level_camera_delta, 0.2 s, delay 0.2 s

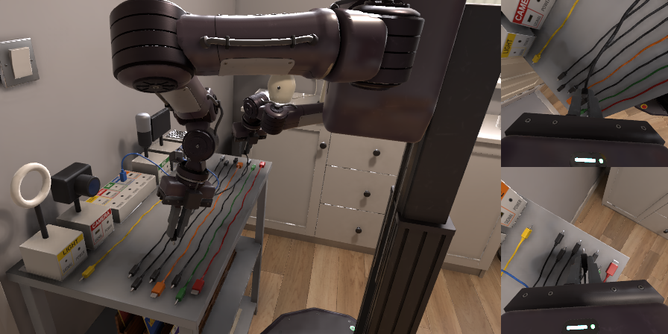R 3 507 1123, -15 91 39, 93 0 36, 11. L -144 486 627, -27 94 -20, 83 33 46, 11. Base. Camera 567, 2 45 89, 100 -5 0

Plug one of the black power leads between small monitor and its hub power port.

R445483498500455501489 L456473586538470523489 B500500500
